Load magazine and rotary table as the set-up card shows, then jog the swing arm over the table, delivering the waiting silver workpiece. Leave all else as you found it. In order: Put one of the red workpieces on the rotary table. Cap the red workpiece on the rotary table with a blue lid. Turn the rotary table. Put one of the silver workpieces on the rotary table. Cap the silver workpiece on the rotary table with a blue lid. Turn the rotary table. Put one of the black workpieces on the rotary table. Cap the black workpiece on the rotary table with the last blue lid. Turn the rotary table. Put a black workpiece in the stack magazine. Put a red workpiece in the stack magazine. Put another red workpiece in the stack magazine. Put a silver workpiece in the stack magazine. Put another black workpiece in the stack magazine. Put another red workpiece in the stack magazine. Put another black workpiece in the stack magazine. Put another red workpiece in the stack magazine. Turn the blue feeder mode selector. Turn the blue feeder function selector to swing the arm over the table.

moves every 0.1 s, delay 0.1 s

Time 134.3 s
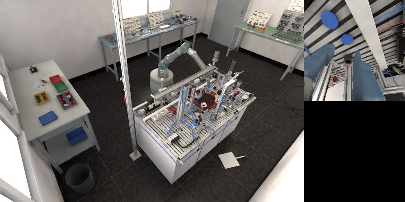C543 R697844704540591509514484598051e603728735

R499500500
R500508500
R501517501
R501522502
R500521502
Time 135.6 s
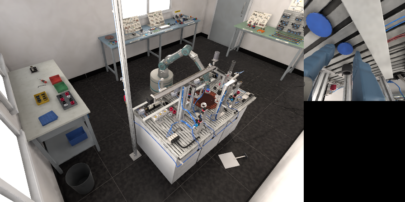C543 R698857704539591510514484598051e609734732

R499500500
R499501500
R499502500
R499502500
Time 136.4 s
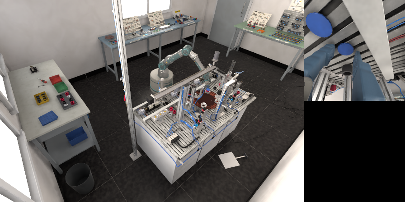C543 R698857704539591510514484598051e609734732

hold
hold
R499499500499500499473
R499499499
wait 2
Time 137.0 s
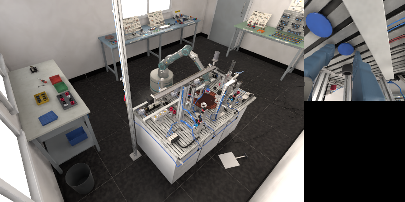C543 R698857704540591509514484598040e609734732

hold
hold
hold
R496486502
R493473503
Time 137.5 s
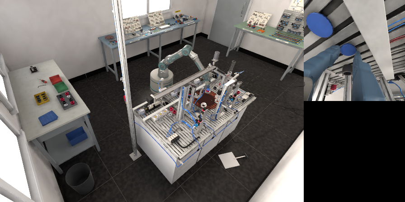C543 R698856704540591509514484598039e608733732

R485461501500501500500
R477457493501504500500
R469456475501507500500
R465458459501510500500
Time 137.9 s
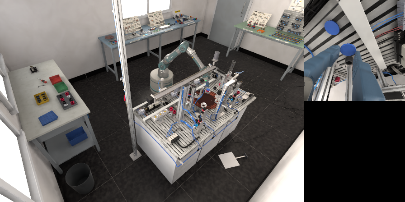C543 R689838699541591507520484597039e596723735

R462462451501511500500
R460465448500512501500
R459468446500512501500
R459472445500513501500
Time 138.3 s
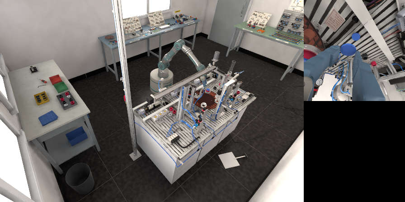C543 R670821674542591500538482591039e583717732

R458477444499514501500
R457482444499514501500
R460486448499512501500
R466491454499511501500
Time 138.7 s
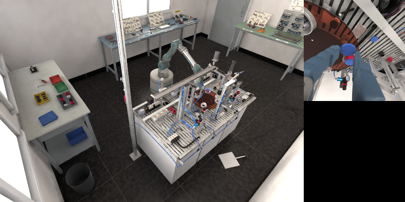C543 R655815653541591493553483583039e575716727

R475495466499509501500
R483497478499506500500
R491497490
R497498498
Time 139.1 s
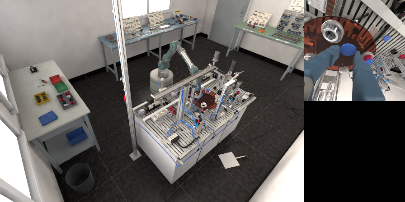C543 R647813643540591488560483578039e573717724

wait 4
R500499501
hold
R500499501
hold
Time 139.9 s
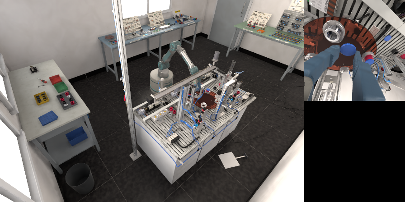C543 R647813642540591488560484578039e573717724

hold
R490501493501500500500
R481505485
R478508481
R482509484500500500500
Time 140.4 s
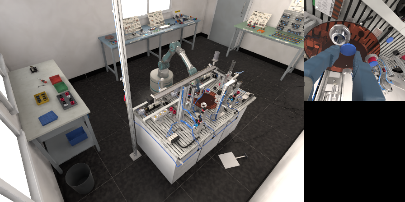C543 R641816637540591489560483578039e571718720

R489511491
R495511497
R499508501
R500506502
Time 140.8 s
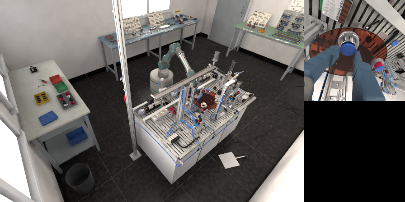C543 R638821634540591489560483578039e571720717

R500506501
R500506501
R500509501501500500500
R500512501
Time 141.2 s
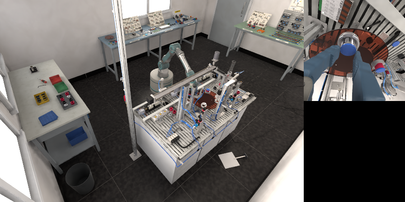C543 R638822634540591489560483578039e571720717

R500512502
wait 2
R500505502501500500500
R500500502500500500534
R500499502
